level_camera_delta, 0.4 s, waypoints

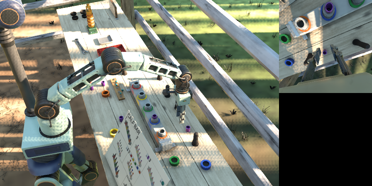R 155 1162 1140, -2 100 0, -19 0 98, 42. Base. Camera 1268, -3 65 76, 100 5 0

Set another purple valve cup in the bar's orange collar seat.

R548534493500500499500
